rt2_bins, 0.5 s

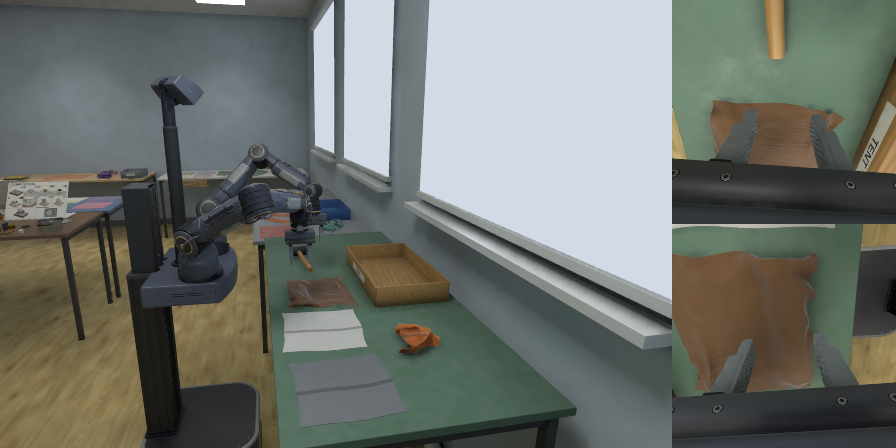R 431 -139 162, 0 0 -100, -100 -3 0, 56. L 515 115 162, 0 -10 -100, 100 2 0, 50. Base. Camera 313 -1622 688, 17 95 -25, 99 -17 0

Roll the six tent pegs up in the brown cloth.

0 125 140 106 130 128 128 94 128 128 128 128 128 128 139 128 128 128
